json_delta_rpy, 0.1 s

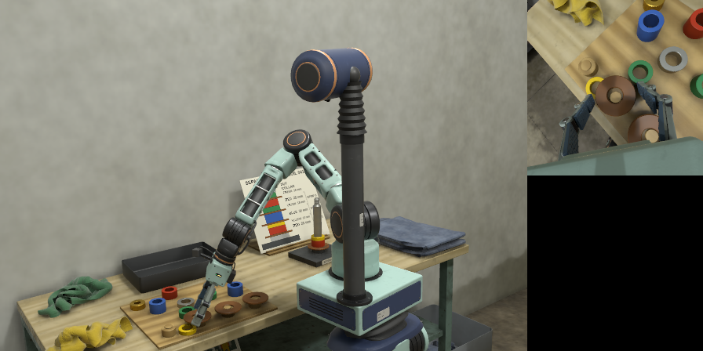R 401 289 909, 29 37 -88, 79 -61 0, 95. Base. Camera -942 1148 1674, 74 -63 -22, -66 -75 -5

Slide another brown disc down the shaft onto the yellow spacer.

{"arm": {"position": {"x": -0.1, "y": 0.0, "z": 0.3}, "grip": 0.53}}
